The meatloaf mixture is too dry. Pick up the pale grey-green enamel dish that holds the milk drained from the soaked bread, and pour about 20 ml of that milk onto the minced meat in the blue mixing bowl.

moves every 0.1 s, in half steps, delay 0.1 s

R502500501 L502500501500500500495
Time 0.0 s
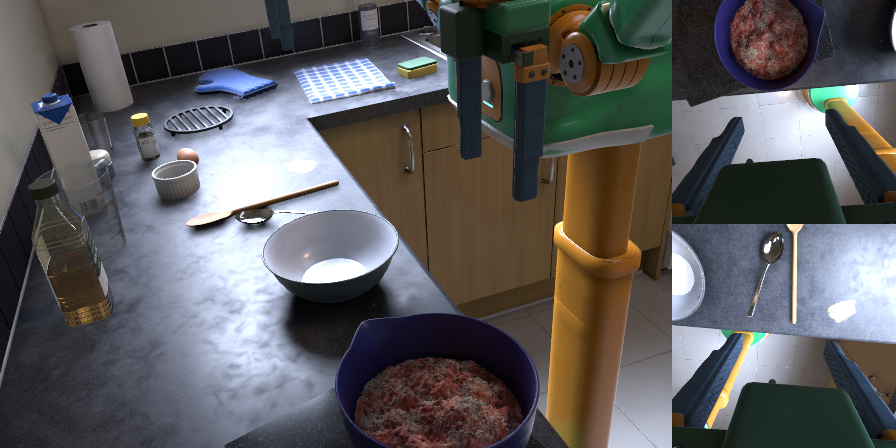C530 R473562508499600499471500596080e512520535 L529564370501600501471499596080e576517384

L498506509502500501500
L494514518503498502494
L483528535508494503500
L471544553512492504495e491514485
L459556567515490507500e488520480
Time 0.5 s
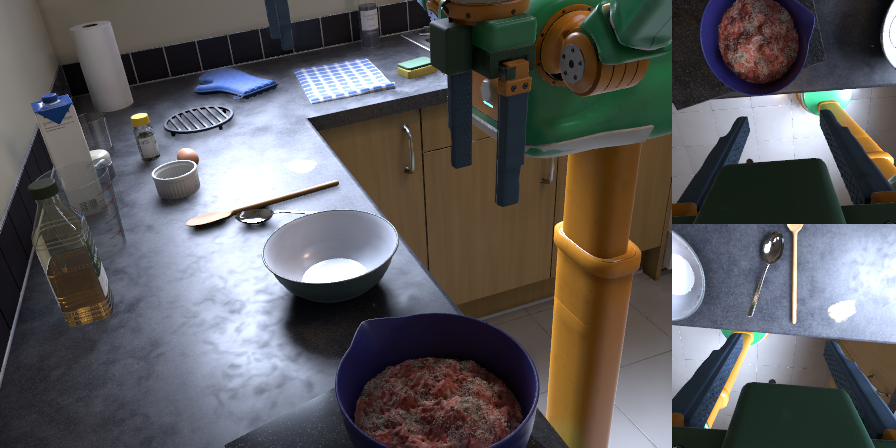C530 R473562508499600500471500596080e512520535 L526568375499600504468496595064e576517383

L454562574518488509495
L455564576520488511500
L454564578520488511494
L454564578520488511500
L455566576520488511497
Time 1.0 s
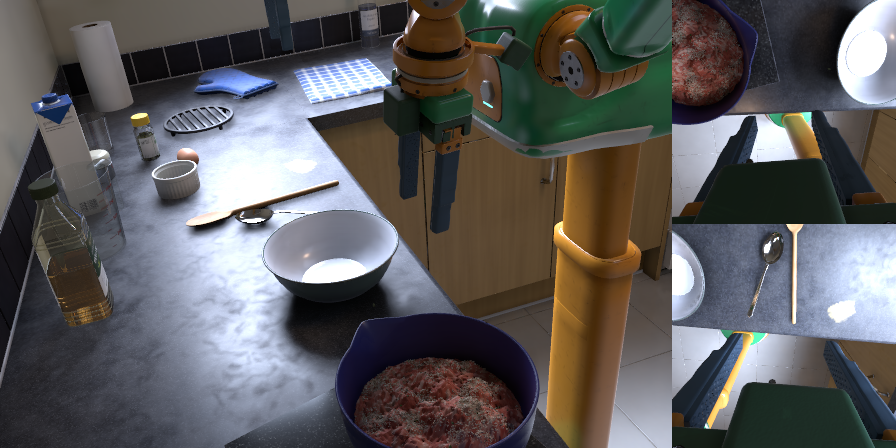C530 R472562508499600500471500596080e512520535 L514585395492598518460480589053e571520380

L454568574521488512500e460524483
L457572571521488512500
L460572563520488511500
L468568554515490510500e452532490
L478556541514492508500
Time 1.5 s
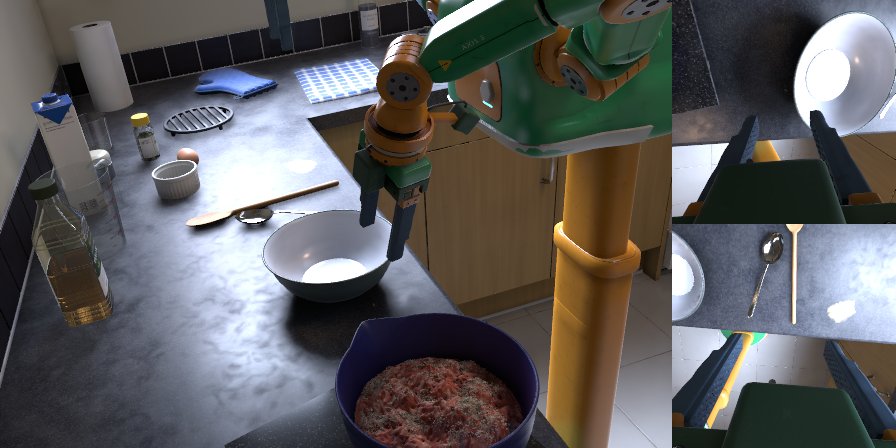C530 R472562509499600500471500596080e512520535 L502605414482593533452463579050e555526378

R504500501 L487538526509494507500
L494520511
hold
L502502501502500501500
hold
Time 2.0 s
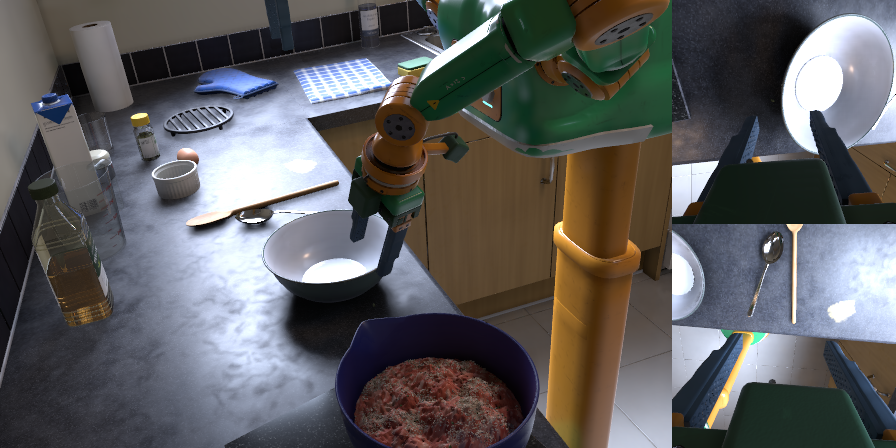C530 R473562509499600499471500596080e512520536 L500611418479591536451458576050e552529377

hold
L503506502
L505516507500500500490
L504532514
L501548521500500500490e464518507
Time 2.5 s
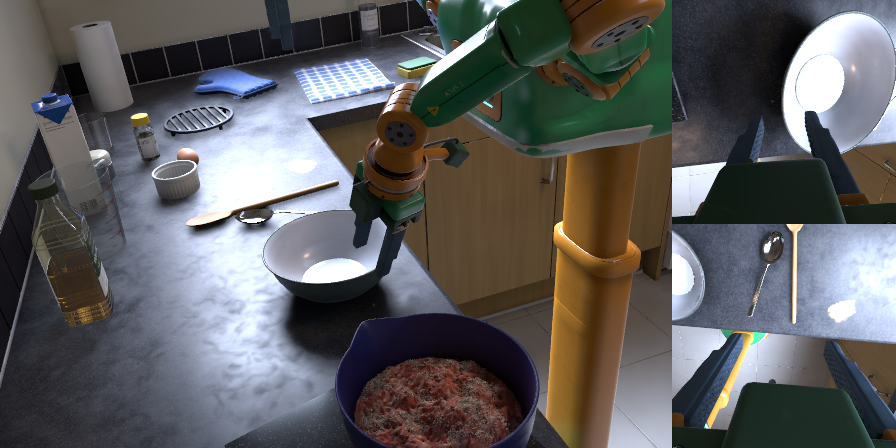C530 R473562509499600500471500596080e512520536 L500613419479590537451457576040e551529377

L497554523e457524509
L494548521499500502490e460526509
L495534516e469522506
L497522510
L499512504
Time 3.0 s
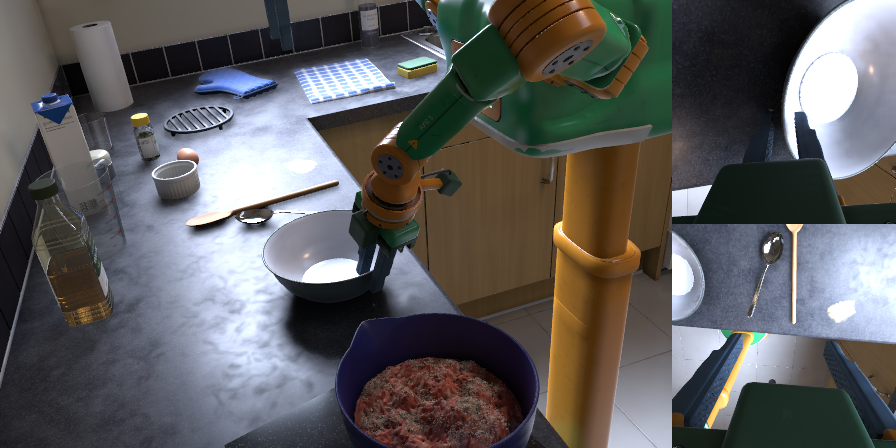C530 R472562509499600500471500596080e512520536 L499625424479591536451458576020e541534380

hold
hold
L503500500500500500480
hold
hold
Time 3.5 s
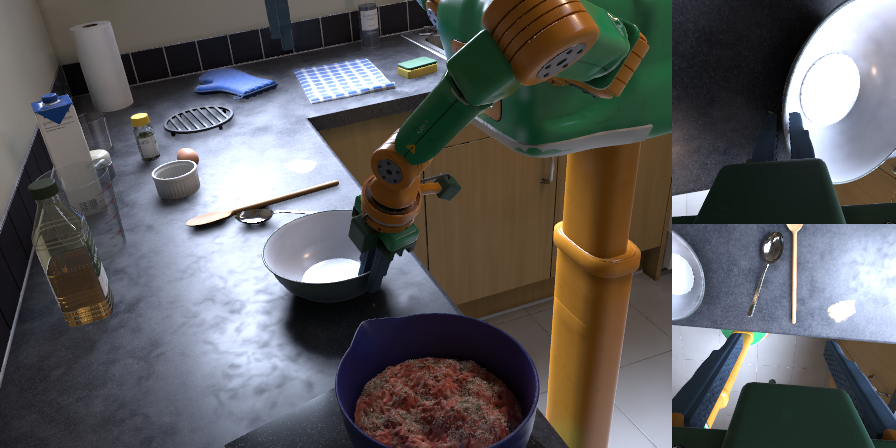C530 R473562509499600499471500596080e512520536 L499626424478591537451458576004e540535380

L504502501500500500500
hold
hold
hold
L503494500
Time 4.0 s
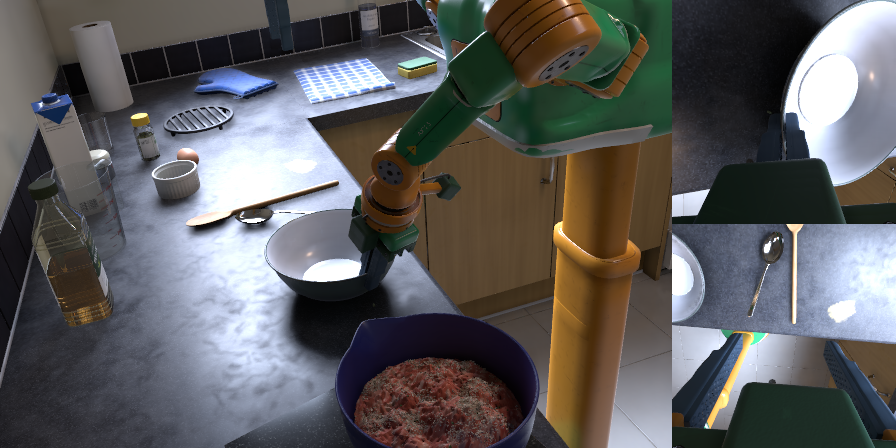C530 R472562509499600500471500596080e512520536 L499626424478590537450457575003e540535380

L503486500
L502470501
L503456502
L504446501
L503448502
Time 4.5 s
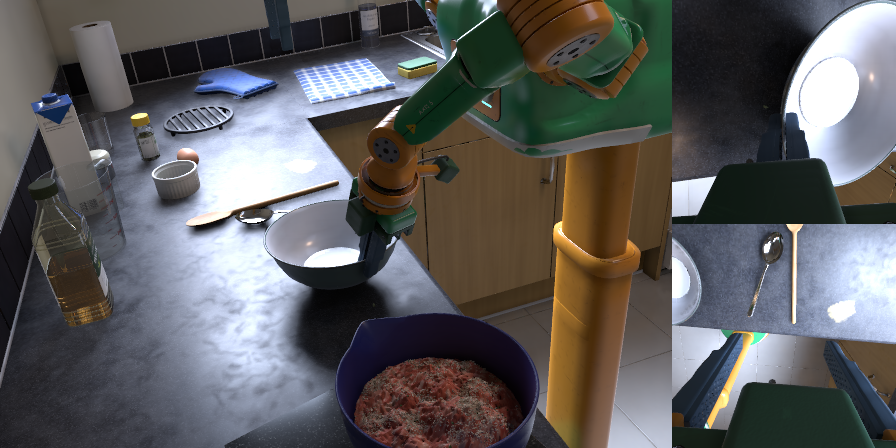C530 R472562509499600499471500596080e512520536 L499617424479591536451459577003e545531379

L503462502
L502478501
L502490501
hold
hold
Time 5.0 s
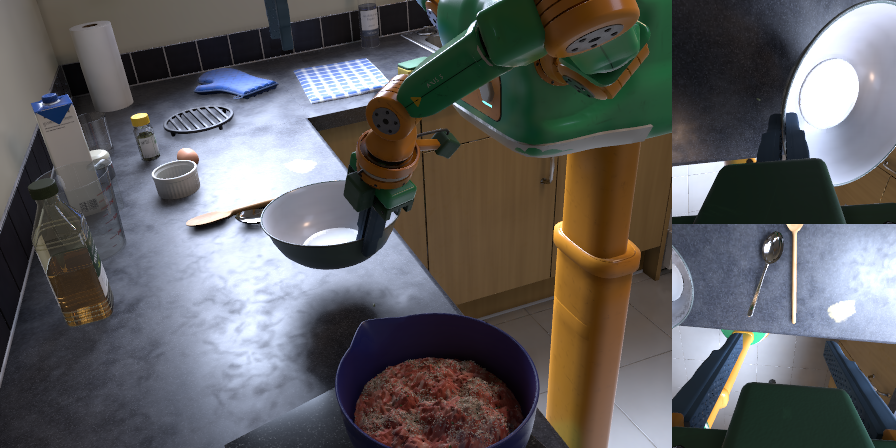C530 R472562509499600499471500596080e512520536 L499612424479591536451459577003e547530378

hold
hold
hold
L504498501
hold
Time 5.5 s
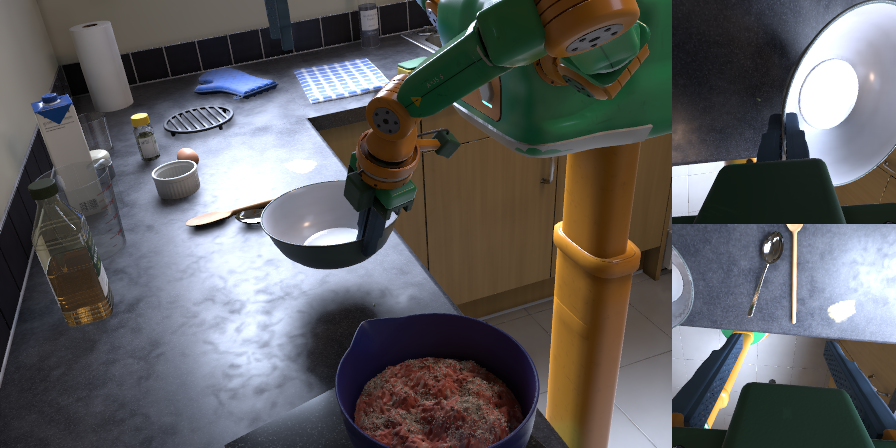C530 R472562509499600499471500596080e512520536 L499612424479591536451459577003e547530378

hold
hold
L506492499502498501500
L509484495503496500500
L517472488504492498500
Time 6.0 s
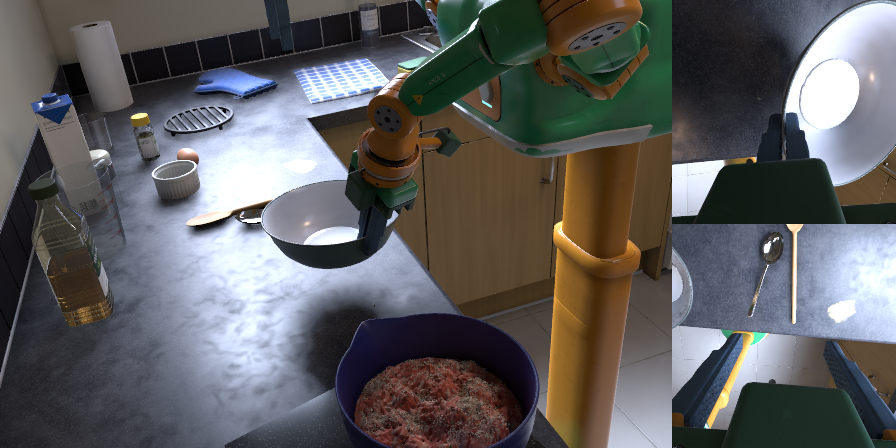C530 R472562509499600499471500596080e512520536 L499611424479591536450459576003e548530378

L522460482504488498500
L531452474505484497500
L540446465508480493500
L547448460509476492500
L548452459510472490500
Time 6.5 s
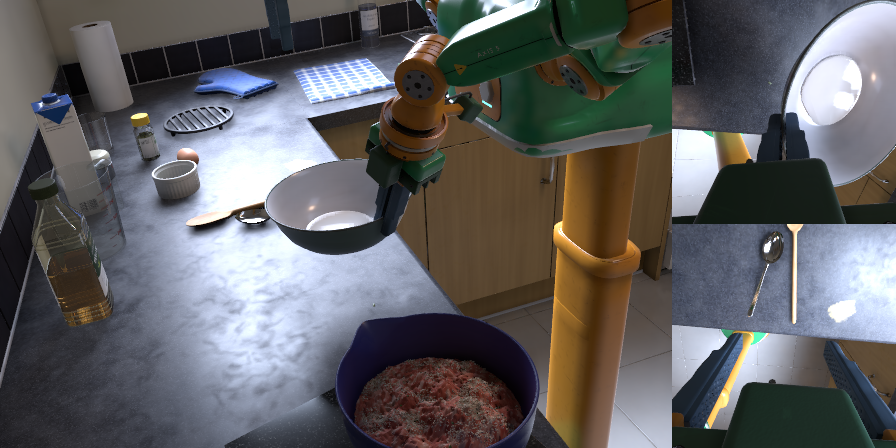C530 R473562509499600499471500596080e512520536 L508599415478590536436458565003e566530373

L548460459511472489500
L547466460513472487500
L545472462514474488500
L546476465514474488500
L543482468516476490500e500642487
